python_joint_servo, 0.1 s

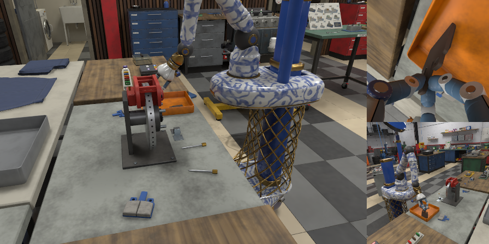R joints -7 31 -13 142 10 -31 -105, 491 -84 866, 61 -23 -76, 4 97 -26, 1, tips 0 -11 146, 6 4 144, -6 4 144. Torso joints 539. Base. Camera 631 1157 1318, -20 -87 -46, -97 23 -1
arm.servo_j([-0.120, 0.533, -0.232, 2.480, 0.169, -0.543, -1.833])
arm.gripper.move(0.001)
arm.move_thumb(0.000, -0.011, 0.146)
arm.move_index(0.006, 0.004, 0.144)
arm.move_middle(-0.006, 0.004, 0.144)
torso.move(0.539)
base.move(0.000, 0.000, 0.000)

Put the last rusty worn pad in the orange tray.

arm.servo_j([-0.253, 0.566, -0.296, 2.462, 0.325, -0.521, -1.907])
arm.gripper.move(0.000)
arm.move_thumb(0.000, 0.006, 0.136)
arm.move_index(0.003, -0.006, 0.140)
arm.move_middle(-0.003, -0.007, 0.140)
